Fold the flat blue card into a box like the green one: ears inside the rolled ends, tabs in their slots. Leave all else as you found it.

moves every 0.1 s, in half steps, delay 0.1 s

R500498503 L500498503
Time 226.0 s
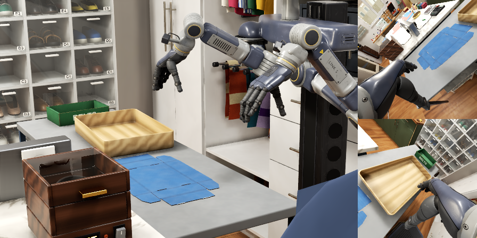C515 R486603747500599490428507569096t515488623i521606624m504606625r487607622l472604602e573587749 L553602642500600500595500532096t515512623i521394624m504394625r487393622l472396602e629607658

R500494503 L500494503
R503482503e500484500 L502482504e500484500
R503468503e500468500 L502466504e502468501
R502454504e500456500 L503452503e500458500
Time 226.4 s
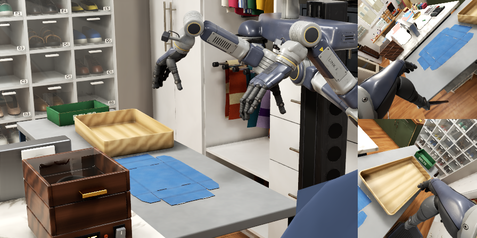C515 R486600747500599490428507569096t515488623i521606624m504606625r487607622l472604602e573586749 L553599642500600500595500532096t515512623i521394624m504394625r487393622l472396602e629605658

R502446504e497452500 L503446503e497452497
R500450503e497454500 L500448503e497452497
R500456503e498458499 L500454503e498456499
R500460503e500460500 L500458503e500460500
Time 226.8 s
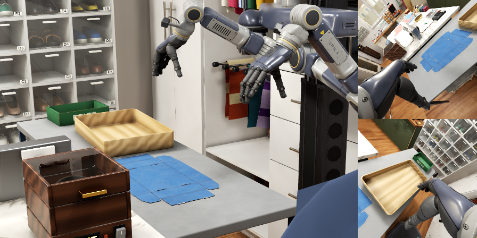C515 R486589747500599490428507569096t515488623i521606624m504606625r487607622l472604602e573575749 L553588642500600500595500532096t515512623i521394624m504394625r487393622l472396602e629595658

R502458504e500460500 L502458501e500460500
R503460503e500462500 L503460503e500462500
R503464503e500464500 L502464504e500466500
R500474503e502470501 L502472504e500474503
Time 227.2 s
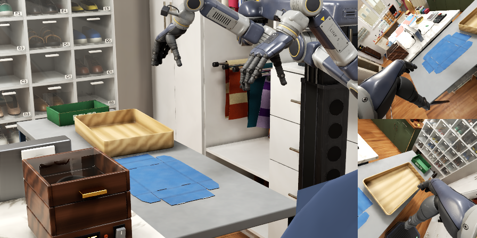C515 R486581747500599490428507569096t515488623i521606624m504606625r487607622l472604602e573566749 L553580642500600500595500532096t515512623i521394624m504394625r487393622l472396602e629586657

R500488503e503482500 Le502486504
Re500494500
hold
hold
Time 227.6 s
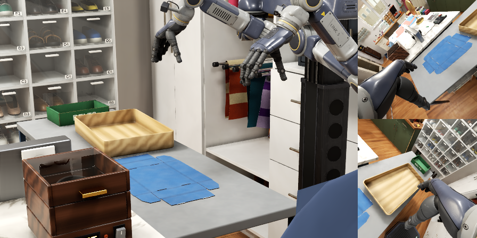C515 R486578747500599490428507569096t515488623i521606624m504606625r487607622l472604602e573562749 L554577642500600500595500532096t515512623i521394624m504394625r487393622l472396602e629582658

hold
B503505502
B507514505
B511525509
B515534512
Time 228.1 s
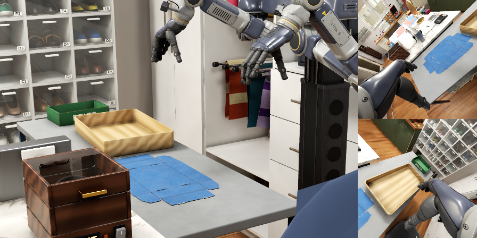C515 R486578745500599489428508569096t515488623i521606624m504606625r487607622l472604602e573562746 L554576640500600500594500533096t515512623i521394624m504394625r487393622l472396602e630582655

B520542515
B522547517
B524551519
B524553520
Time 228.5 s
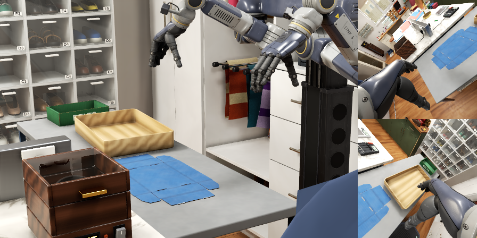C515 R486578719501599490425507565096t515488623i521606624m504606625r487607622l472604602e573562725 L558577617500600500593500537096t515512623i521394624m504394625r487393622l472396602e633582637

B524553520
B524551519
B522548517
B519543515
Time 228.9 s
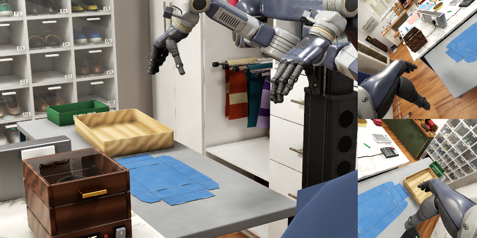C515 R487578686501599490421507561096t515488623i521606624m504606625r487607622l472604602e574562697 L566577589500600500590500543096t515512623i521394624m504394625r487393622l472396602e640582614

B516535513
B513526510
B508516506
B503507503
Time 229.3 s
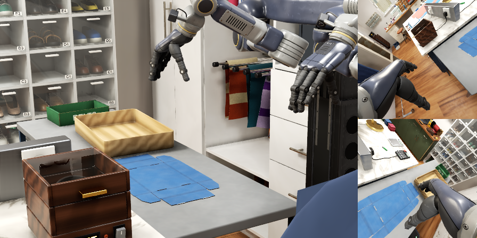C515 R490578663502600490418507557096t515488623i521606624m504606625r487607622l472604602e576562679 L573577570500600501589500546096t515512623i521394624m504394625r487393622l472396602e645582598

hold
hold
hold
hold
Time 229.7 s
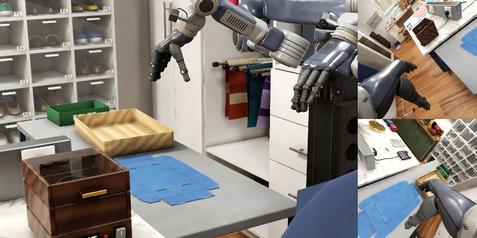C515 R490578662502599490418507557096t515488623i521606624m504606625r487607622l472604602e576562677 L573576569500600500588500547096t515512623i521394624m504394625r487393622l472396602e646582596

hold
hold
hold
hold
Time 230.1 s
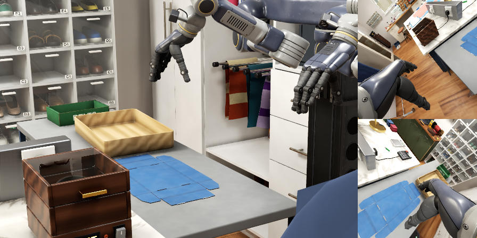C515 R490578661502599490418507557096t515488623i521606624m504606625r487607622l472604602e576562677 L573577568500600501588500547096t515512623i521394624m504394625r487393622l472396602e646582596

R492500501495488509500t500503501i500499500m500499500r500498500l500499501 L469498518501500498500t500497501i500501500m500501500r500502500l500501501
R481500497490476518500t500511503i500495502m500497501r500496500l500497502 L438500531t500491502i500504501m500503500r500503500l500502501
R477502496489470519500t500503501i500496501m500499500r500496500 L425502537501500498500t500495502i500503501
R478502498491470521500t500514503i500489502m500494500r500496500l500497502 L427502538503500497500t500490502i500506502m500505500r500503500l500502501
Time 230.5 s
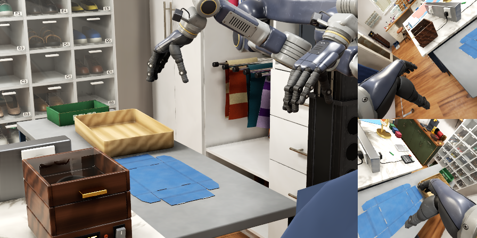C515 R488578661496599487413504549096t515492624i521604625m504605626r488604622l472603603e578564677 L566577572501600501588499547096t515509624i521396625m504395625r488395622l472397603e642580593

R480504499491472521500t500499499i500498500m500498499 L430502538t500503499i500501500m500502500e454478474
R483504499491472521500t500501499i500498499m500496499r500496500l500497502 L432502537503500500500t500502499i500502500m500503500r500503500e454480477
R484506500493472520500t500496499i500501499m500499500e519518508 L434504539503500500500t500499500m500501500l500501501e447484479
R484506500495472519500t500512502i500492501m500494501r500496500l501497502 L435506537503500500500t500499500i500502500m500503500r500503500l500499500e447484482
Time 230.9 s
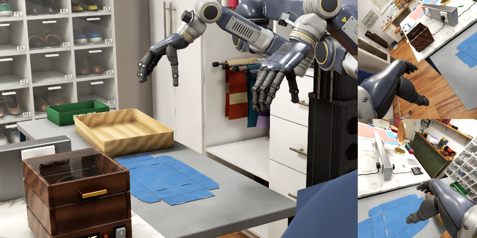C515 R482579659486596477404492528087t515497625i521597626m504601625r488600622l472600605e583570679 L550578579503600503588496547091t515506625i521400626m504399625r488398622l472399604e631576587

R484508500495472519500t500501500i500498500m500498500r500497500 L435506534501500498500t500495501m500501500l500502501
R484510500495472519500t500513501i500493501m500496500r500496500l500498501 L435508537501500498500t500499500i500502500m500503500r500503500l500501501
R486510501496472517500t500494498i500500499l500499500 L438510537503500500500t500493501i500503501l500503501
R487510503497472519500t500497498i500498499m500495500r500496500l500499501 L439510535504500498500t500500499i500502500m500503500r500503500l500502501
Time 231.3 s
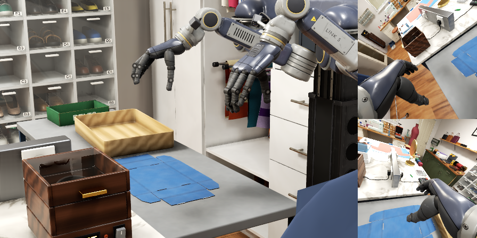C515 R478581658478593470403479507077t515503626i521592626m504597625r488595622l472596606e585573681 L536580587504600505588494547085t515502625i521402626m504401625r488401622l472401605e618572583

R487512503497472519500t500496498m500495500l500497501 L439510535t500495500i500503500
R489514504499474517500t500502499i500497500m500495500r500495500l500497501 L441512537501500498500t500484500i500509500m500505500r500503500l500502501e446488496
R489516504499474517500t500504500i500497500m500499500 L444514536501500498500t500499500i500499500m500501500l500502501e449488499
R490516502499472517500t500514501i500491501m500496500r500496500l500496501 L445514535503500500500t500491500i500504500m500505500r500503500l500503501
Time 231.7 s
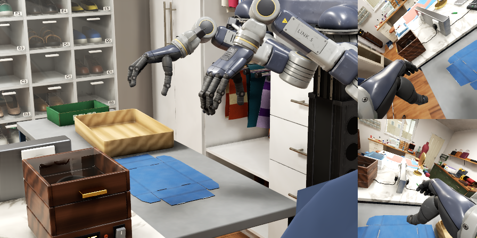C515 R475584658472589463407466487074t515501624i521590625m504591625r488591622l473593608e584579682 L522583594506600507588491547074t515495625i521408626m504405625r488405621l472403606e605570582

R492516504500472516500t500504500i500497500r500497500l500497501e473532501 L445514535503500500500t500508499i500499499m500502500
R493516505501472514500t500508500i500496500r500496500l500496501 L447516536501500498500t500504499i500500499m500503500r500503500
R493518505501472514500t501519497i500489499m500493499 L447518536501502498500i500500499l500502501
R493520505501472514500t500502500i500497500m500495500r500496500l500496500 L448518535504502498500i500499500m499500500r500503500l500502501
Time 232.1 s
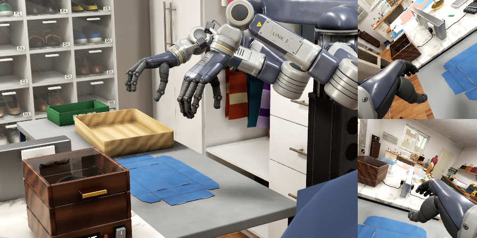C515 R473588658470585458417455468061t515510624i521584625m504588625r488586622l473588609e579587682 L509586601507599509588489546071t515495625i521409625m504408625r488408621l472406607e593569583

R496520505501472514500t500498500m500499500 L451520534t500494500i500504500m500502500
R498520506501472511500t499494501i500502500m500496501r500496500l500496500 L452522536501500498500t500497500m500503500r500503500l500503501e454500514
R499522507501472511500m500496500r500497500 L454522537501500498500t500491500i500506500e456498515
R499522507503472513500t500502500i500497500r500496500l500497500 L453522534501498498500t500499500i500503500m500503500r500503500l500503501e453502518
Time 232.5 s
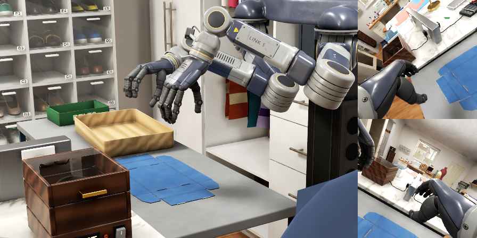C515 R471592658471583453430448451052t515515624i521580625m504583625r488582622l473584609e571596684 L498591609509599512588486545067t515493624i521412625m504411625r488411621l472409608e582569586

R499524507504472511500t500504500m500499500r500497500l500497500 L455524535503500500500t500495500i500503500e455504520
R499526507505474509500t501514498i500493499m500498499r500495500l500496500 L456526534503500500500t500501500m500504500r500503500l500503500
R499526507504474508500t500502500i500499500m500499500 L458526532501500498500t500497500i500502500m500501500
R502528507504472508500t501512498i500492499m500495499r500495500l500496500 L458526535503500497500t499500500i500502500m500503500r500503500l500502500
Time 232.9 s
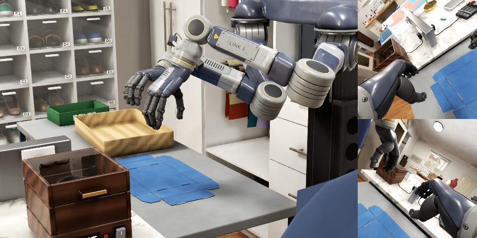C515 R471598659474582450447444436043t515520624i521576625m504579625r488578622l473579609e563603687 L487597616511599513588484545059t515489624i521415625m504414625r488414621l472412609e572570590

R502528510504472508500t500498501i500498501m500498501l500498500e463516511 L461528535t500496500i500503500m500501500l500501500
R504528511504472508500t500500501i500496501m500496501r500496500l500496500e465512510 L461530535503500500500t500499500m500503500r500503500l500503500
R505530509505472507500m500496501e464514512 L463532535503500500500t500495500i500503500l500502500
R506532508505472507500t500502500i500496500m500495500r500496500l500496500e466514513 L465532533501500498500t501488499i500507500m500504500r500503500l500503500
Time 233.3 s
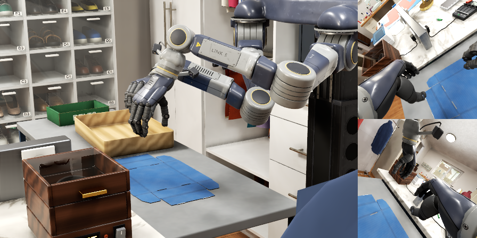C515 R472604660480582447466443425035t515524624i521572626m504576625r488572622l473575609e555607690 L478603623513598516587482545054t515487624i521418625m504416625r488417621l472415609e564571596

R508532509505472507500m500494500l500497500e466512513 L465534533501500498500t500498500i500501500m500501500
R508532512505472504500t500508498i500494498m500498499r500496500l500495500 L465534533503500500500t500492499i500506500m500504500r500503500l500503500
R508534512506474502500t500502500i500497500m500497500l500497500 L468534533503500500500t499505500i500499500
R509536510506472502500t500506499i500496499m500498499r500496500l500495500 L470534533503500500500t500503500i500501500m500504500r500503500l500503500
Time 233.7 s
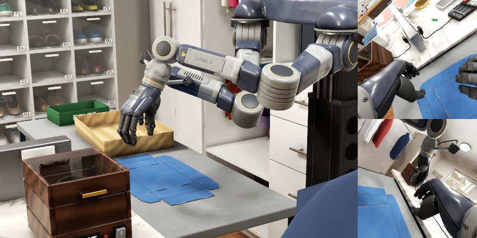C515 R473612662487584447486445417026t515527624i521567625m504569625r488568622l472571609e548610693 L470611630514597517587479544044t515480624i521423625m504419625r488420621l472418609e556574602

R512536510505472504500t501517495i500491498m500494499 L470538533503500497500
R511538512506472502500t500502500i500496500m500495500r500496500l500495500 L470538533t500499500i500502500m500503500r500503500l500503500e472506534
R513538513504472501500t499498502 L473540532503500500500t500494500i500503500m500501500e474504531
R514538512503472500500t499495503i500500502m500496501r500496500l500496500 L474540531503500500500t500498500i500503500m500503500r500503500l500503500e478512533
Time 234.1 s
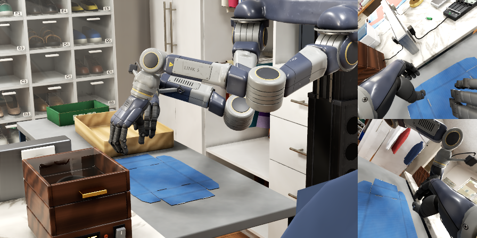C515 R476621664497586449505449414008t516539621i521559624m504564625r488564622l472565610e542613697 L463620637516597519587477544044t515483624i521424625m504424625r488423622l472422609e550576609

R515540513504472498500t500500501m500496500 L476542532501500498500t500494499i500504499e475516539
R515542513504472498500t501508498i500496499m500497499r500495500l500496500 L476542532501500498500t501485497i500509499m500506499r500503500l500503500e477514540
R515542513504472498500t502522492i499488495m500494497e476518529 L477544530503500500500t500498500i500501500m500501500e478512539
R517542511504472498500t500503500i500495500m500496500r500495500l500494500e475532552 L479544532504500498500t501491498i500505499m500504499r500503500l500503500
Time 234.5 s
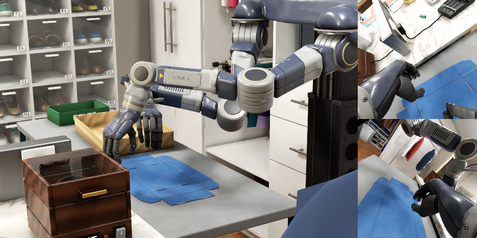C515 R479630667508587452524451416009t515535624i521559626m504560625r488559622l472561610e537615701 L456629644518596521587475543031t515474623i521430625m504427625r488426622l472425609e545579617

R520544514504470495500i500499501r500495500l500494500e473538566 L482546532t499503501i500500501m500501500
R520544514502474494500t499495503i500498501m500498502r500495500l500495500e474532562 L481542529503500500500t500494499i500504500m500503500
R514528509501484496500t500500501i500496500m500496500r500496500e485516537 L490526518t499507502i500497501m500500501
Rt500503501m500495500
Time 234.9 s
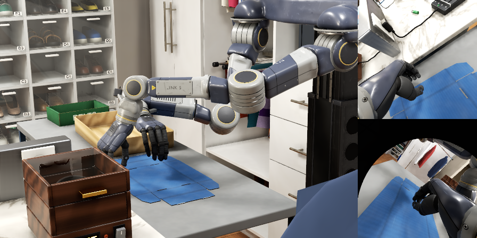C515 R483640670521588458540453422001t515539624i521554625m504556625r488553622l472554610e532623713 L451640651519595523586472542024t515470623i521433625m504430625r488429621l472428609e541581626

Rt500504500 L504498498
R503498500t501510497i500494498m500498499 Li500499500
Rt503525489i499486494m500494497
Rt504529485i498483492m500492496
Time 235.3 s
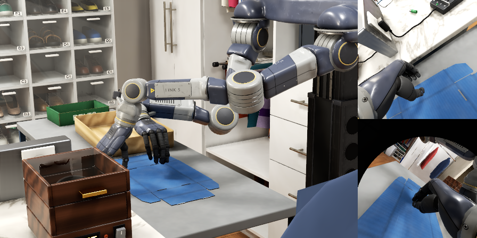C515 R484641670523588458542453423000t515541624i521552626m504551625r488551622l472553610e532623715 L451641651519595524586472542031t515476624i521430625m504430626r488429621l472428609e540582626

R502498501t503519491i498488495m500495498
R503496503t501508496i498493497m500498499 L504496501
Rt500498500i498498499m500501500
Rt501498500
